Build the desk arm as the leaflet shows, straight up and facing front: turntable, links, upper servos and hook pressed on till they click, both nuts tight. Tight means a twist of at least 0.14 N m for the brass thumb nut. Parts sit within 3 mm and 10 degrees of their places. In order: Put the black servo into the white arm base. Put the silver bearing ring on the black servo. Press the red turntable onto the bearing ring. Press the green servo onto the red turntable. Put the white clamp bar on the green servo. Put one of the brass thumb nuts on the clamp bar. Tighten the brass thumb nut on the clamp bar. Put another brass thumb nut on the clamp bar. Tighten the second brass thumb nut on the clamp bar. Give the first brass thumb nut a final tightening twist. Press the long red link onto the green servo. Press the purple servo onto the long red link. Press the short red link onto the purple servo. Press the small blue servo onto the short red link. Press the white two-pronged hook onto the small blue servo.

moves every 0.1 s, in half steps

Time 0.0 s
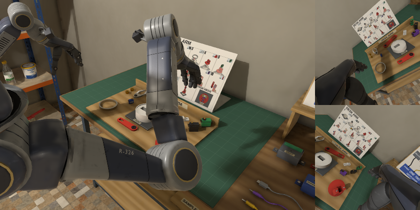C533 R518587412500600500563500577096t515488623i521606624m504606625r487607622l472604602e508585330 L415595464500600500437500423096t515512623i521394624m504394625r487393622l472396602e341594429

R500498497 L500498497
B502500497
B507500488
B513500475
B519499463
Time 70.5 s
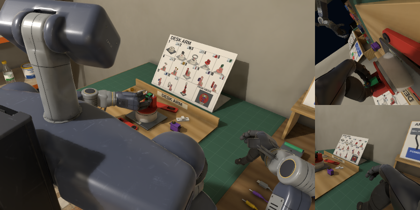C533 R569624384465580550544467584068t515505624i524589625m506588625r490540566l478539559e548646288 L491633470566512574426498567015t515469625i523439625m506439625r490457556l478458551e365616428

L500510500
L499510502
L499510502
hold
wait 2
L500500500500500500500
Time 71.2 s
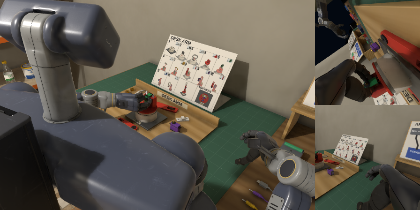C533 R569624384465580550544467584068t515505624i524589625m506588625r490540566l478539559e548646288 L491634470567512574426499567015t513469624i523439625m506439625r490457556l478458551e365617428

Lt505484495
hold
hold
L498498499500500500500
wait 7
Lt503487496i499506498m500506497
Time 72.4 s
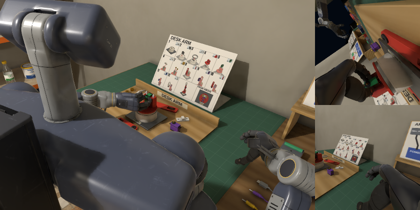C533 R570624385465580550544467584068t515505624i524589625m506588625r490540566l478539559e548646288 L491634470567512574426498567015t514469624i523439625m506439625r490457556l478458551e365617428

L500504500t501495499i500502499m500502499
L500508500499498502500t500501500i500499500m500499500
L500508500t500502500i500498500m500498500
Lt501503500i500497500m500497500
Lt501503500i500496500m500495500
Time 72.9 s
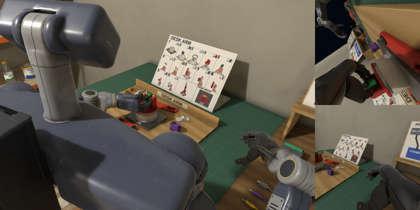C533 R570624385465580550544467584068t515505624i524589625m506588625r490540566l478539559e548646288 L491635470566513574425498567021t514472625i523436625m506437625r490457556l478458551e365617428

Lt501504500i500496500m500493501r500501502l500501501
Lt501502500i500497500m500493501r500502506l501502505
Lm501494501r500501504l500501504
Lr500501503l500501503
Lr500502503l501502503
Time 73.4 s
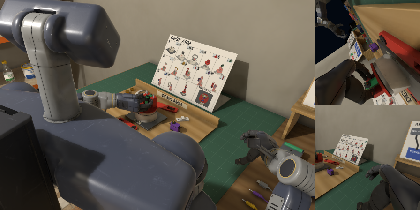C533 R569624385465580550544467584068t515505624i524589625m506588625r490540566l478539559e548646288 L491635470566513574425498567029t515475625i523432625m506430625r490459561l478460555e365617428

Lr500502504
L498498499l501501502
L495498496m500499501r500500502l500500501
L492498491l500499501
L486496483r500499501
